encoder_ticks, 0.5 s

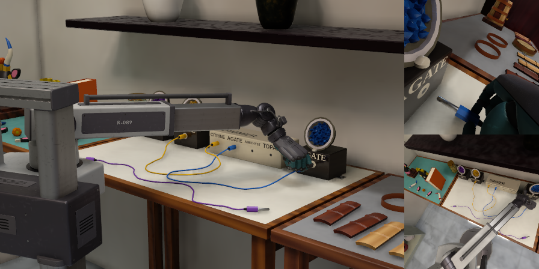R joints 43 86 213 -33 -63 80, 574 -596 34, 21 -8 -97, -34 -94 0, 0, tips 18 34 104, 19 60 104, 7 33 70, -8 28 65, -17 31 57. Torso joints 695. Base. Camera -1407 -1095 674, 89 38 -24, 39 -92 -1
2535,3026,213,1672,1333,2963,0,18,34,104,19,60,104,7,33,70,-8,28,65,-17,31,57,695,0,0,2048

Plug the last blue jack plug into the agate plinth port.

2530,3027,230,1677,1331,2955,0,17,40,100,20,51,99,7,33,70,-8,29,63,-16,31,58,695,0,0,2048
